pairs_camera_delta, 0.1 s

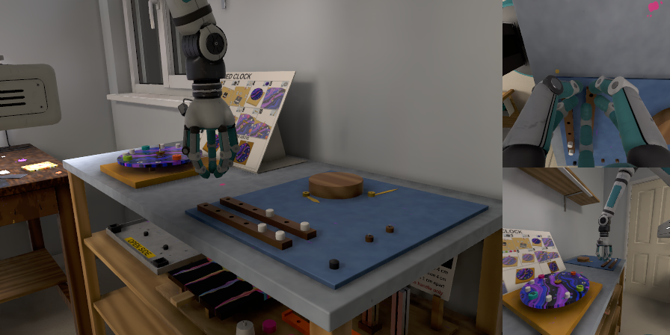R -82 3 884, 4 97 25, 97 3 -26, 25, tips 0 -21 147, 19 -6 146, 12 16 146, -12 16 146, -19 -7 147. Base. Camera 295, -4 -97 -24

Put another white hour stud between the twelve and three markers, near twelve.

position x=+42 y=+11 z=-45 rotation rx=-0.4 ry=+2.6 rz=+0.1 grip=+1 thumb thumb_x=+0 thumb_y=-1 thumb_z=+0 index index_x=+0 index_y=+0 index_z=+0 middle middle_x=+0 middle_y=+0 middle_z=+0 ring ring_x=-1 ring_y=+1 ring_z=+1 little little_x=+0 little_y=+0 little_z=+0 | base forward=+0 left=+0 turn_left=+0.0
